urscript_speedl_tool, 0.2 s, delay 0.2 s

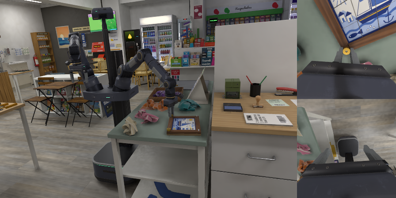R -530 270 1499, 0 100 0, -95 0 31, 110. L 121 533 1369, 0 100 1, -65 0 -76, 22. Base. Camera 576, -2 28 96, 100 8 0

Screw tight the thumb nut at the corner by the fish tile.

speedl(in_tool([0.000, 0.000, 0.000, 0.00, 0.00, 0.00]), a=5) # right
rq_move(0) # right
speedl(in_tool([0.000, 0.000, -0.004, 0.03, -0.02, 1.98]), a=5) # left
rq_move(217) # left
set_base([0.000, 0.000, 0.00])
